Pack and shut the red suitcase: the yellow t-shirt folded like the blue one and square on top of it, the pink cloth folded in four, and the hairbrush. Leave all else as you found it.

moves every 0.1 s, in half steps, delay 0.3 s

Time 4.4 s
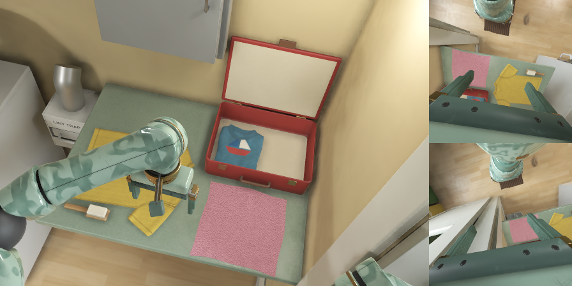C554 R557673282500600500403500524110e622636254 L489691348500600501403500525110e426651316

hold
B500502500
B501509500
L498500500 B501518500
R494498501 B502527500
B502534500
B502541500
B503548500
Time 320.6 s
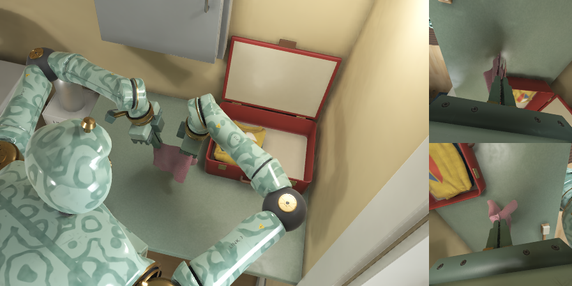C554 R500733409484598514474509404002e553685344 L481733415528596502525491596004e403695448

R514486502505500497500 L512484502504500499500
R510488502 L509488504
R508490501 L508490503502500498500
L504494501
R502498500
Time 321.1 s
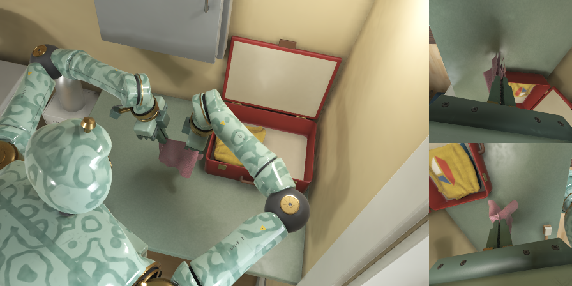C554 R504728410486598517475513404002e553682342 L484728416529595505525487596004e406691447

hold
hold
hold
hold
hold
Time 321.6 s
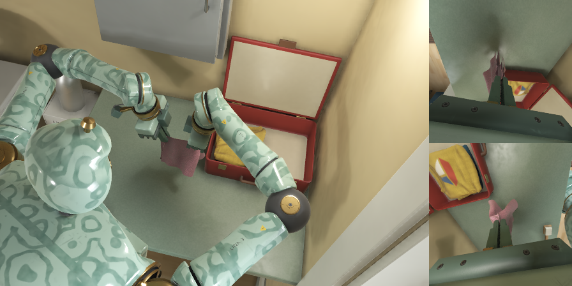C554 R505727410486598517475513404002e553682341 L485727416530595506525486596004e407691447

hold
hold
hold
hold
hold
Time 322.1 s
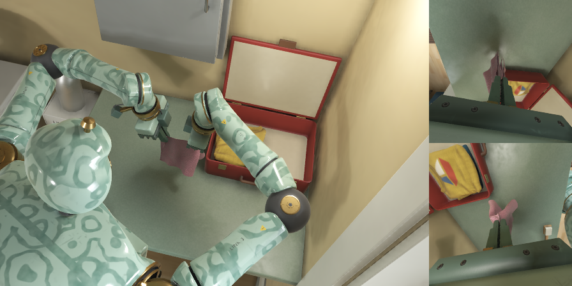C554 R504727410486598517475513404002e553682341 L485727416530595506525486596004e407691447

hold
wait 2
R506496501502500498500 L506498501
R511496504503500496500 L511496504502500498500
R515494507503500496500 L515494507503500496500
R517494507503502496500 L517494509503500496500
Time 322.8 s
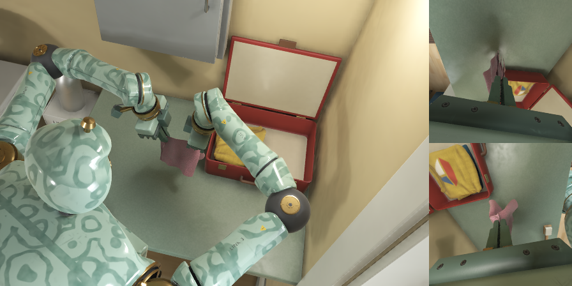C554 R505727410486598517475514404002e553682341 L485727416530595506525486596004e407691447

R521494510503502496500 L521494510503500496500
R525494510503500494500 L523492510503500496500
R528492511505500495500 L527492511505502495500
R528490511505502495500 L528492511505502495500
R530490511505502495500 L530492513505500495500
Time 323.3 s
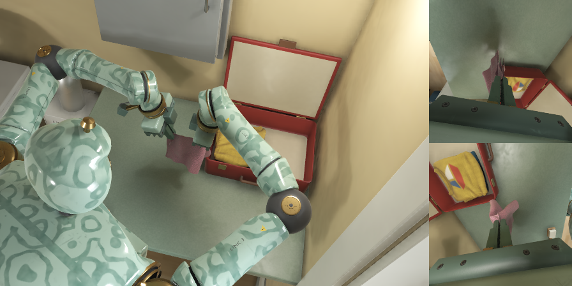C554 R509726413489598520475516405002e554681341 L490726418532594508525484595004e410691447

R534492514505502495500 L532492514505500493500
R536492515505500493500 L534492514505502493500
R538492515505502493500 L536492515505502493500
R540492515505502493500 L538492517505500493500
R542492516506502491500 L540492517505500493500
